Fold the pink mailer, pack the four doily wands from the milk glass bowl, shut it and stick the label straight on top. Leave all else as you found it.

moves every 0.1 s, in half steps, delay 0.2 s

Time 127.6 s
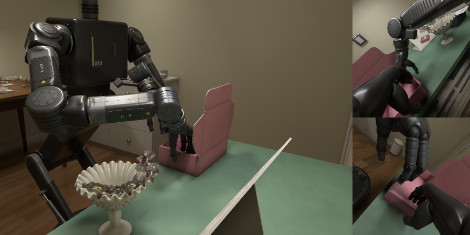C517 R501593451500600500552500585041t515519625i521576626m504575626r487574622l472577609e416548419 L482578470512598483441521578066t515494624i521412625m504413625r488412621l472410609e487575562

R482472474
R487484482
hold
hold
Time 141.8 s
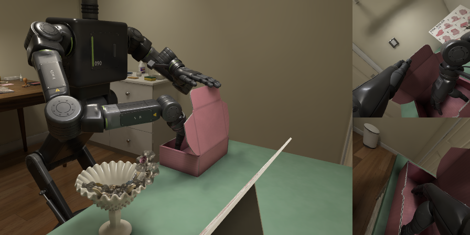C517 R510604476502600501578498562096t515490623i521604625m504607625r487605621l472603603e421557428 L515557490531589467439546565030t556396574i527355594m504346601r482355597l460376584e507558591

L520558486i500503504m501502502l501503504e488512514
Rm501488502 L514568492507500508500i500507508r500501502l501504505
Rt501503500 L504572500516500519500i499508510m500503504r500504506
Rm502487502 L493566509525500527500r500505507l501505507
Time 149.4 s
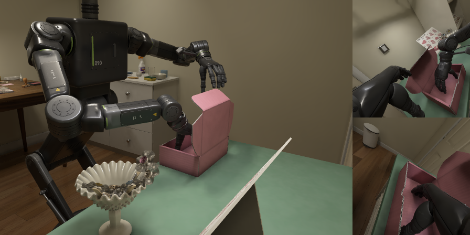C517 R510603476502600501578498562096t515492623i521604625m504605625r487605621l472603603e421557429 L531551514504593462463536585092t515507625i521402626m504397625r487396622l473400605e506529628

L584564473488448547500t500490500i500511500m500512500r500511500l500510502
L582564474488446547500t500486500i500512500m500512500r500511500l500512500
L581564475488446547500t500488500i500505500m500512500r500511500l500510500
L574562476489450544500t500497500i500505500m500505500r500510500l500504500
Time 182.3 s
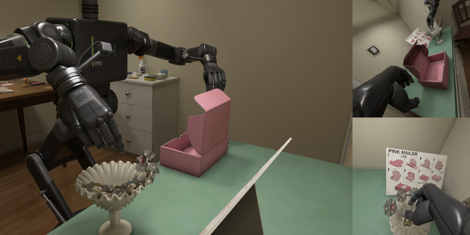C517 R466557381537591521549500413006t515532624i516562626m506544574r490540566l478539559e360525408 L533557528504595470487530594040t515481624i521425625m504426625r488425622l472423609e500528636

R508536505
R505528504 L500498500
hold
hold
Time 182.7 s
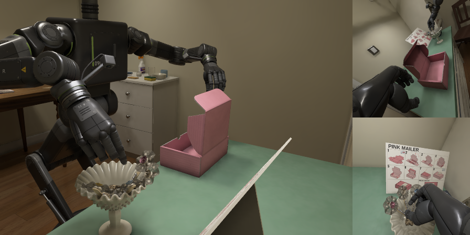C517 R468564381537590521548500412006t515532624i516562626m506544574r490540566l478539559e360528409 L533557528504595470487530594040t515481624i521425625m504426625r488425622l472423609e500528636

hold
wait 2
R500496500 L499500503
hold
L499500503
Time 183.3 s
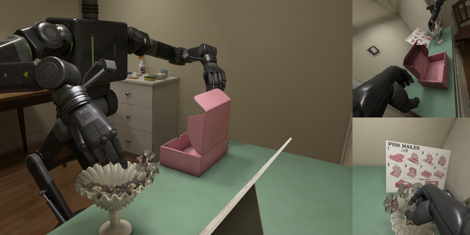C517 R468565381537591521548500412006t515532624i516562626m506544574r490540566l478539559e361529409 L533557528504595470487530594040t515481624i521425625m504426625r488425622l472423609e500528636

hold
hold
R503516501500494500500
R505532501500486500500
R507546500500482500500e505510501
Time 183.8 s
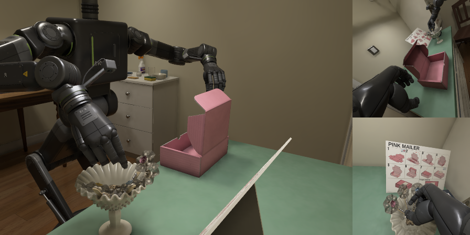C517 R468565381537591521548500412006t515532624i516562626m506544574r490540566l478539559e361529409 L533557528504595470487530594040t515481624i521425625m504426625r488425622l472423609e499528636

R509544499500482500500e507510500
R510540501500486500500
R509534504500490500500
R508526505
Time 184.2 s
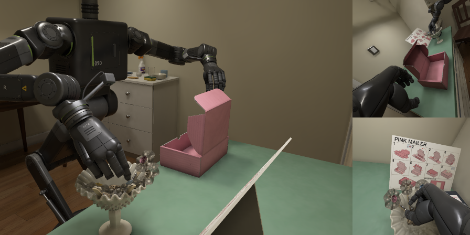C517 R469573381534591525557501418006t515532624i516562626m506544574r490540566l478539559e361530409 L533557528504595470487530594040t515481624i521425625m504426625r488425622l472423609e499528636

R506522506
R505512504
hold
hold
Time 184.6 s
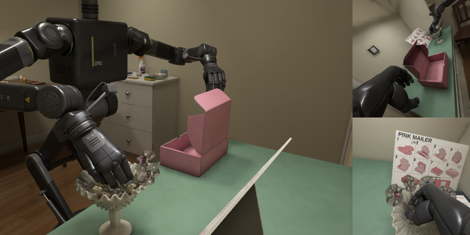C517 R471578382534591526560501420005t515532624i516561626m506544574r490540566l478539559e363533409 L533557528504595470487530594040t515481624i521425625m504426625r488425622l472423609e499528636

Ri500502500
hold
Ri499503500
hold
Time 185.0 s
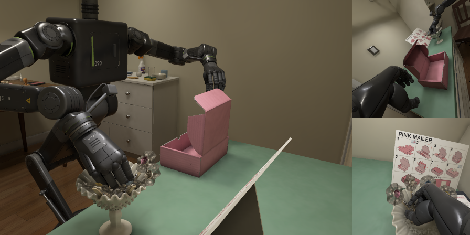C517 R471579382534591526560500420005t515532624i516560625m506544574r490540566l478539559e363534409 L533557528504595470487530594040t515481624i521425625m504426625r488425622l472423609e499528636

Rt500504500i500498500
Rt500505500i500496500
Rt500505500
Rt500505500i501496500
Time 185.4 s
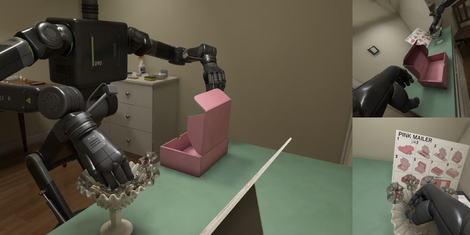C517 R471579382534591526560500420003t515534624i516560625m506544574r490540566l478539559e363534409 L533557528504595470487530594040t515481624i521425625m504426625r488425622l472423609e499528636

Rt500504500i501496500
Rt500501500i500498500
Rt500504498i500496498m500500499r500500499
R501500502t501508497i501492497m500500497r500500497l501500498
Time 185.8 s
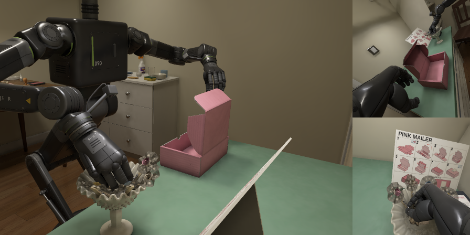C517 R471579382534591526560501420000t515538625i516557626m506544574r490540566l478539559e363534409 L533557528504595470487530594040t515481624i521425625m504426625r488425622l472423609e499528636

Rt501511496i502490496
Rm500500497r500500497l501500497
Ri502490496m500500497r500500497
Rm500500497r500500497l501500498
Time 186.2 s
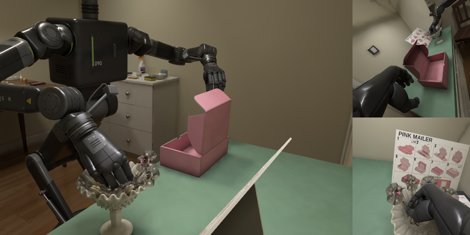C517 R471579382534591526560501420000t515539624i516555625m506544572r490540564l479539558e363534409 L533557528504595470487530594040t515481624i521425625m504426625r488425622l472423609e499528636

Rm500500497r500500497l500500498
Rt501511496i501491497m500500497r500500497l500500498
hold
R497494499505498492500m500500497r500501497l500501498
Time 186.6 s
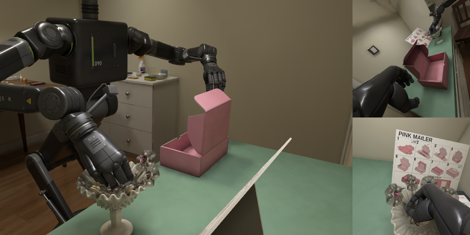C517 R471579382534591526560501420000t515539624i517555625m506544568r490540560l479539555e363534409 L533557528504595470487530594040t515481624i521425625m504426625r488425622l472423609e499528636

R496490498511498484500
R499480498514500480500t502510497m500500497l500501498
R505470504515502482500
R510454508511500487500m500501498r499501499l500501499
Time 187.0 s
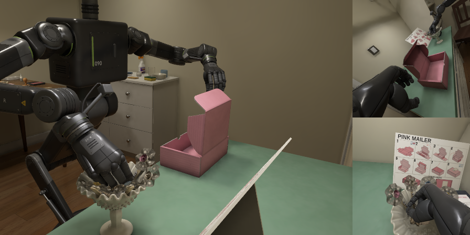C517 R471578382539587530561500420000t515540624i516556625m506544565r490540557l479540553e362533410 L533557528504595470487530594040t515481624i521425625m504426625r488425622l472423609e499528636

R511444510508500490500
R511430510
R507420512502498499500r500502499l500501499
R511422531495496503500
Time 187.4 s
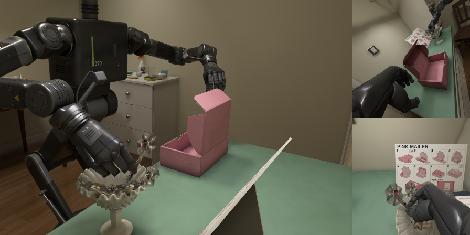C517 R472571383546582535560500420000t515539624i516556625m506545563r490541556l478541551e360531410 L533557528504595470487530594040t515481624i521425625m504426625r488425622l472423609e499528636

R519436554490492506500
R529460587483488510500
R538474613478484513500
R542484629474482515500
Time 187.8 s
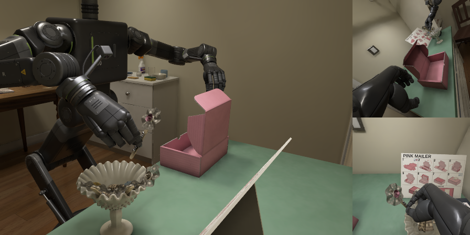C517 R475556390543584534563499422000t515539624i516556625m506545563r490543556l478542551e361528408 L533557528504595470487530594040t515481624i521425625m504426625r488425622l472423609e499528636

R545486636474480515500
R544494635474480515500
R543504633474480515500
R542518629474482515500e614534511
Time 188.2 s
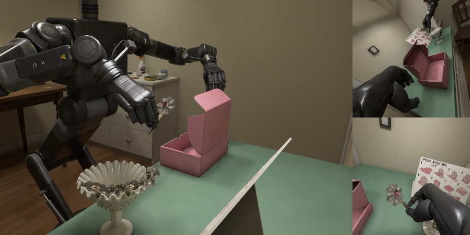C517 R482554411533591525570494429000t515539624i516556625m506545563r490543556l478542551e372534407 L533557528504595470487530594040t515481624i521425625m504426625r488425622l472423609e499528636

R542530629476482514500
R541540627476482514500
R538550624476482514500
R537554623476482514500
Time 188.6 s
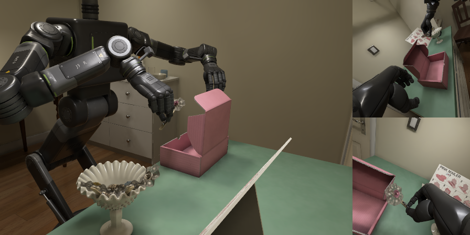C517 R490558438520597511580490441000t515539624i516556625m506545563r490543556l478542551e394541409 L533557528504595470487530594040t515481624i521425625m504426625r488425622l472423609e499528636

R537556620478482513500
R527540591483486510500
R513520546
hold
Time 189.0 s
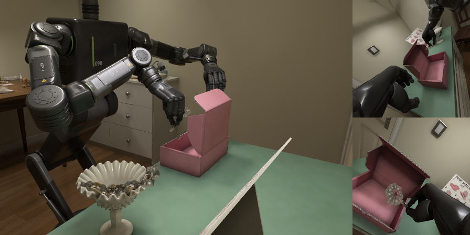C517 R497568461511599497587489453000t515539624i516556625m506545563r490543556l478542551e415548419 L533557528504595470487530594040t515481624i521425625m504426625r488425622l472423609e499528636

hold
hold
hold
R521522515501504502500e521504515
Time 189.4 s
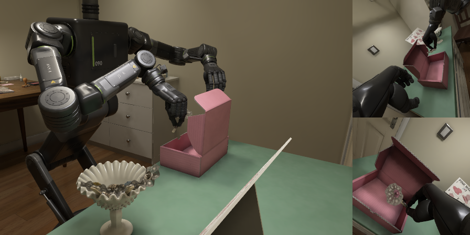C517 R498570464509599495588490454000t515539624i516556625m506545563r490543556l478542551e420550422 L533557528504595470487530594040t515481624i521425625m504426625r488425622l472423609e499528636

R541546529503506505500
R556562539503508505500
R557560536503508505500
R554558528501508502500
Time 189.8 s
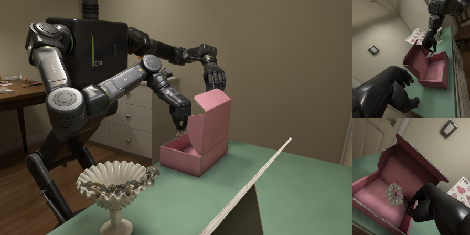C517 R503575467507600496587492452000t515539624i516556625m506545563r490543556l478542551e424551425 L533557528504595470487530594040t515481624i521425625m504426625r488425622l472423609e499528636

R550554517500506500500
R543550502499504498500
R540548490500502496500
R538544482499500494500e504506511
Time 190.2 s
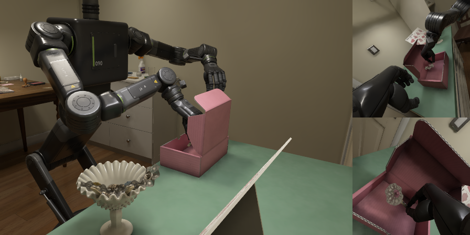C517 R514586472505600496585494448000t515539624i516556625m506545563r490543556l478542551e431555434 L534557528504595470487530594040t515481624i521425625m504426625r488425622l472423609e499528636

R535544481499500494500e503504510
R525540487497500495500e502506508
R514540492
R503538498
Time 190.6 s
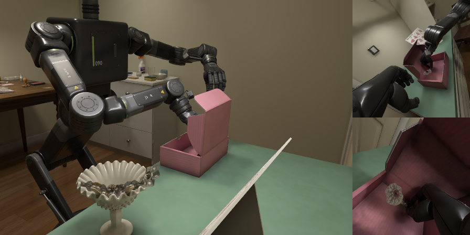C517 R521594470507600495585492448000t515539624i516556625m506545563r490543556l478542551e432556437 L533557528504595470487530594040t515481624i521425625m504426625r488425622l472423609e499528636

R499532498
R497520499t503510496
hold
hold
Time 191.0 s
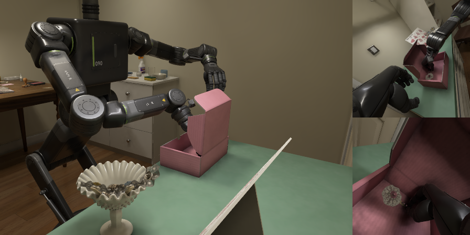C517 R523602469508600494585490448000t515539624i516556625m506545563r490543556l478542551e432559439 L533557528504595470487531594040t515481624i521425625m504426625r488425622l472423609e499528636

hold
Rt501505499i501495498
Rt499500500i500500501
Rt500499500i500501500
Rt500498500i500501500
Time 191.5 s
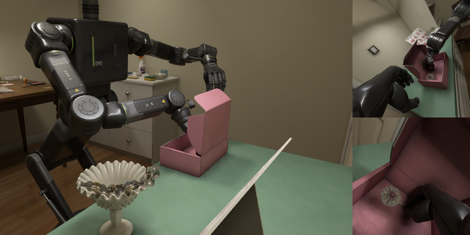C517 R523603469508600494585490448000t516539624i516556625m506545563r490543556l478542551e432559439 L533557528504595470487531594040t515481624i521425625m504426625r488425622l472423609e499528636

R497500499t500497500i500501499
Rt500496500i500502499
Rt500495500i499503499
Rt500494501
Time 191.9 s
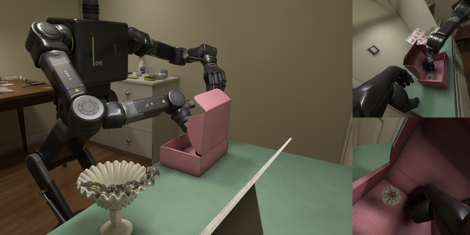C517 R523603469508600495585490448000t516539623i516558626m506545563r490543556l478542551e432559439 L533557528504595470487530594040t515481624i521425625m504426625r488425622l472423609e499528636

Rt500494501
hold
Rt500495501
Rt500495501i500499500
hold
